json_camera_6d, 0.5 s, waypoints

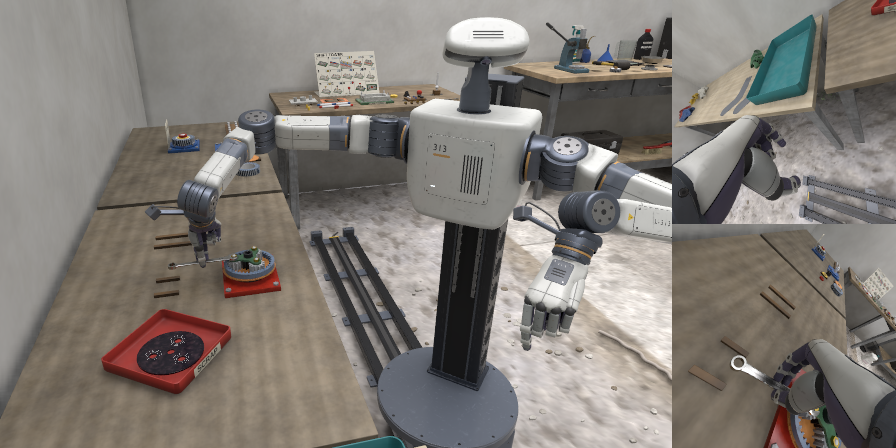R -338 88 1276, 3 92 38, -25 -36 90, 9, tips 15 30 125, 23 53 124, 6 55 125, -10 43 56, -22 42 51. L 339 186 858, 1 90 44, 66 -34 68, 32, tips 15 -14 124, 15 -79 126, 6 -43 74, -9 -40 66, -21 -39 60. Base. Camera 705, -1 -90 -44
{"right": {"position": [-0.338, 0.088, 1.276], "rotation": [-0.967, 0.125, -0.222, -0.253, -0.364, 0.897], "gripper": 0.009, "thumb": [0.015, 0.030, 0.125], "index": [0.023, 0.053, 0.124], "middle": [0.006, 0.055, 0.125], "ring": [-0.010, 0.043, 0.056], "little": [-0.022, 0.042, 0.051]}, "left": {"position": [0.339, 0.186, 0.858], "rotation": [-0.755, -0.283, 0.591, 0.655, -0.335, 0.677], "gripper": 0.032, "thumb": [0.015, -0.014, 0.124], "index": [0.015, -0.079, 0.126], "middle": [0.006, -0.043, 0.074], "ring": [-0.009, -0.040, 0.066], "little": [-0.021, -0.039, 0.060]}, "base": [0.000, 0.000, 0.000]}

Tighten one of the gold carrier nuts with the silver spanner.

{"right": {"position": [-0.342, 0.082, 1.294], "rotation": [-0.991, 0.073, -0.114, -0.133, -0.367, 0.921], "gripper": 0.000, "thumb": [0.018, 0.052, 0.117], "index": [0.022, 0.047, 0.121], "middle": [0.005, 0.049, 0.121], "ring": [-0.010, 0.043, 0.056], "little": [-0.022, 0.042, 0.052]}, "left": {"position": [0.339, 0.184, 0.859], "rotation": [-0.756, -0.282, 0.591, 0.655, -0.334, 0.678], "gripper": 0.032, "thumb": [0.015, -0.014, 0.125], "index": [0.015, -0.079, 0.126], "middle": [0.006, -0.043, 0.074], "ring": [-0.010, -0.040, 0.066], "little": [-0.021, -0.039, 0.060]}, "base": [0.000, 0.000, 0.000]}
